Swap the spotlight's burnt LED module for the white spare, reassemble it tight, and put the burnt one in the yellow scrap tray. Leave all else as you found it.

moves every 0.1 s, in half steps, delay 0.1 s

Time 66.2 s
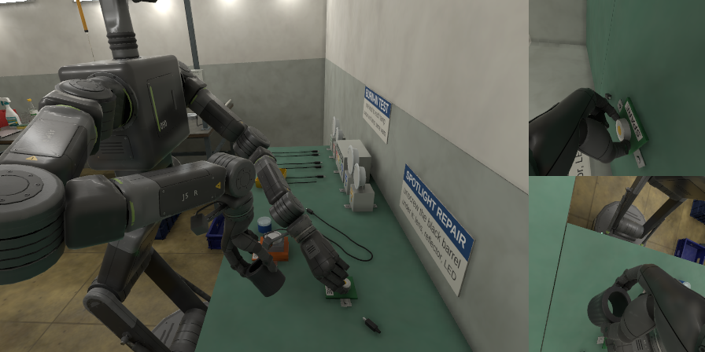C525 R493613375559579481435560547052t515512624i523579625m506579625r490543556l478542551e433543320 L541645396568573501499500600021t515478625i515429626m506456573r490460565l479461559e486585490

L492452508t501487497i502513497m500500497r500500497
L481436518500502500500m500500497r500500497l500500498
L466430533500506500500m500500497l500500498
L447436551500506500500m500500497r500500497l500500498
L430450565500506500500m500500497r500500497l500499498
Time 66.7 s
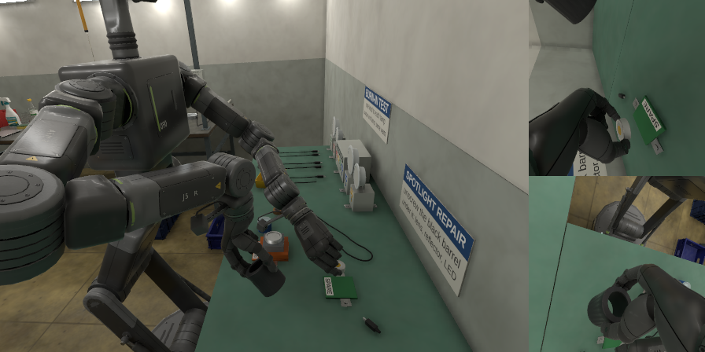C525 R493613375559579481435560547052t515512624i523579625m506579625r490543556l478542551e433543320 L536632400568573499501500600019t515478624i516430625m506456568r490460561l479460555e490582498

L422464573500508500500e501504586
L419476574500508500500m500500497r500499498l500499498e494504583
L419484574500508500500
L417490575502506501500
L417494575502506501500m500499498r500499499l500499498
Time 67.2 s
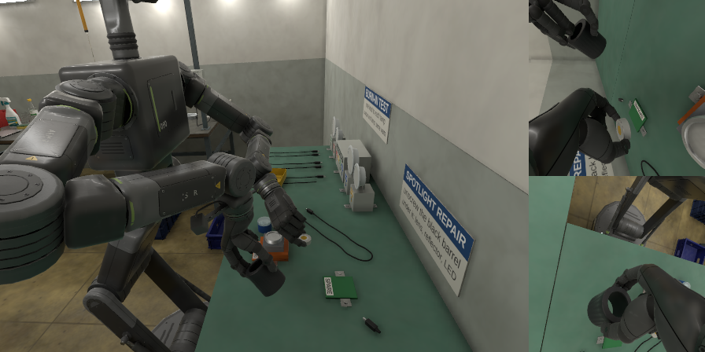C525 R493612375559579481435560547052t515512624i523579625m506579625r490543556l478542551e433543320 L517624418568573494508501600019t515478624i516430625m506456564r490459558l478459552e490583520

L420500572500506500500
L430508565500506500500
L445516550500506500500r499499499
L467524531
L485522515
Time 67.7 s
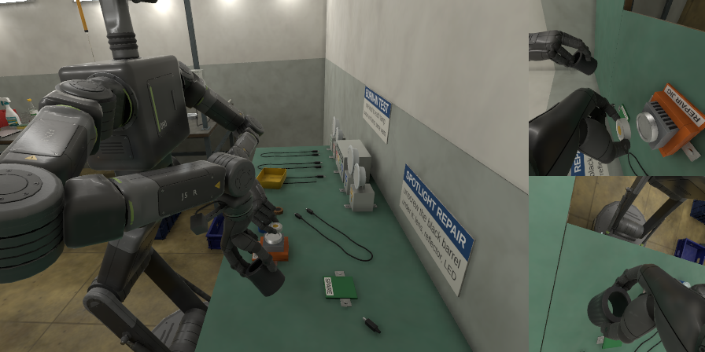C525 R493612375559579481435560547052t515512624i523579625m506579625r490543556l478542551e433543320 L501625432568573491513500599020t515478624i516430625m506455563r490459557l478458551e482586538

hold
L499502502
hold
Rt500520497m500492499
L498500504
L500508504
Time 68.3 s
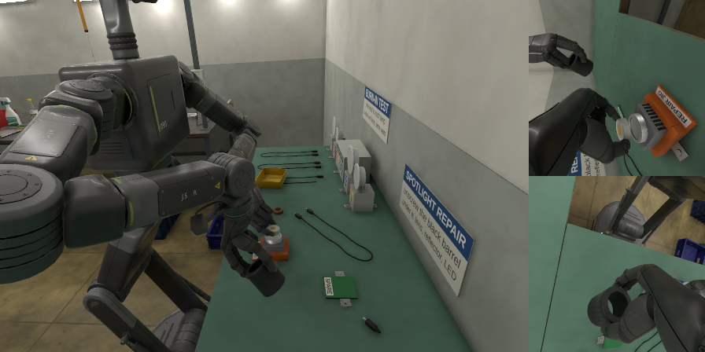C525 R493613375559579481435560547052t515512624i523579625m506579625r490543556l478542551e433543320 L499628434568573491514500599020t515478624i516430625m506455563r490458556l478458551e479587540

L500518504
L500520504
L499516502
Rt502518497i499489498 L501512503
L501508503
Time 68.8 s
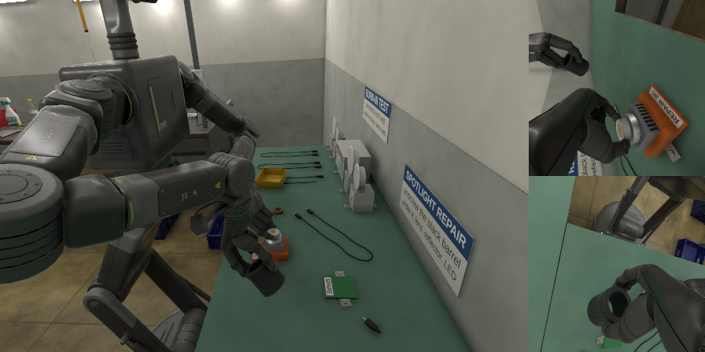C525 R493613375559579481435560547052t514512624i523579625m506579626r490543556l478542551e433543320 L499632434568573491513500599020t515478624i516430625m506455563r490458556l478458551e478589540

L501504503
L504504502e508494497
Rt502520498 L502504501e508494497
L500502500e503498497
L499502502e500502500
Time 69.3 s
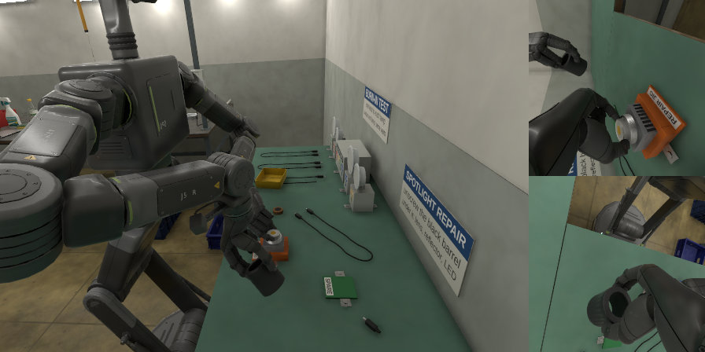C525 R492612375559579481435560547052t514512624i524579625m506579626r490543556l478542551e433543320 L499633434568573490514500599020t515478624i515430625m506455563r490458556l478458551e478588540

L498502504e499502502
L500502504e498500504
L502502505
hold
L501502503
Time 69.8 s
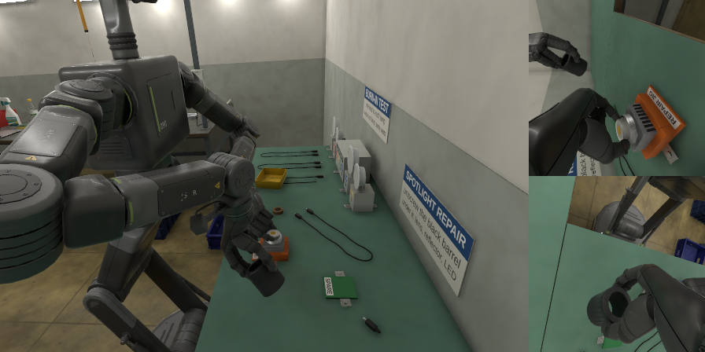C525 R493612375559579481435560547052t515512624i524579625m506579626r490543556l478542551e433543320 L499633434568573490514501599020t515478624i515430625m506455563r490458556l478458551e478588540

hold
Lt502490498i501509498r500499500
Lt501497500i500503500
Lt500501500i500499500r500501500
Lt500501500i500499500r500501500
Lt500502500i500498500
Lt500502500i500498500
Lt500506500i500494500m500500502r500500501l500501501
Li501493500m500501506r500502503l501503503
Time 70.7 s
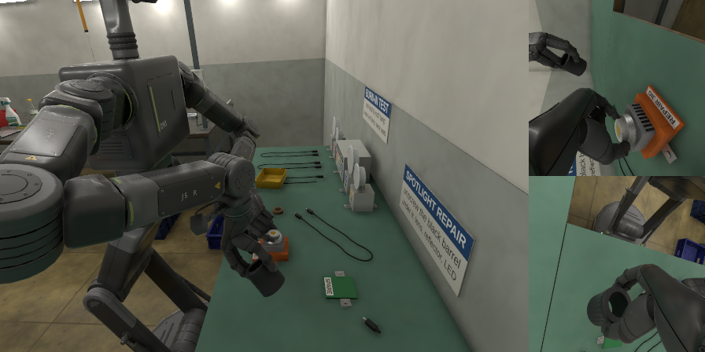C525 R493613375559579481435560547052t515512624i524579625m506579626r490543556l478542551e433543320 L499633434568573491513500599024t514481624i515427625m506455563r490458556l478458551e478588540

Lt501504500i501494500m500502507r500501506l500501504
Lt501501500i500498500m500501507l500501503
L499488502m500500506r500500503l501500506
L498474504i499501500r500500502
L495464517499498502500t500506500i500495500r500500502
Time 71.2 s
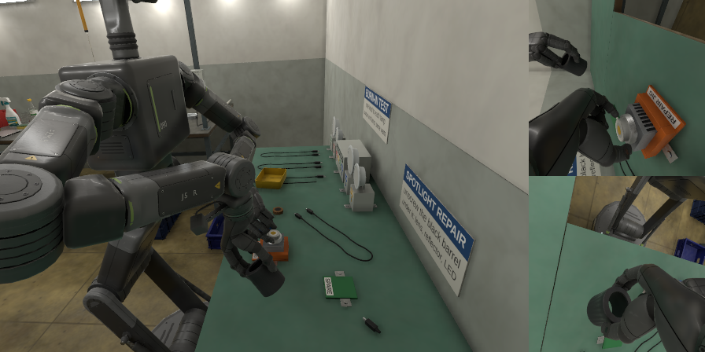C525 R493613375559579481435560547052t515512624i524579625m506579626r490543556l478542551e433543320 L499632434568573491514500599031t515485624i515421625m506457572r490460562l479461557e478588540

L489468541501494503500i500494500m500500501r500500502
L479478567502488505500r500500502
L469492589501484507500r500500502
L465506598499482508500
L467518595499484506500
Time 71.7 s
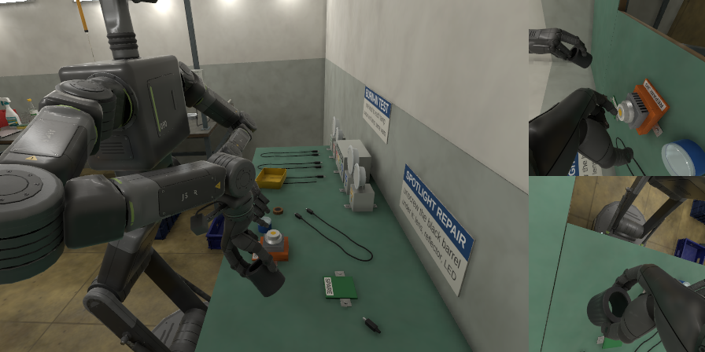C525 R493613375559579481435560547052t515512624i524579625m506579626r490543556l478542551e433543320 L495627447565576496506500600039t515491624i515415625m506457574r490460565l479461559e474585550

Rt502519498 L473526576499486506500
L484534546500488504500e469492530
L492530523501492503500e484500511
L499518508
hold
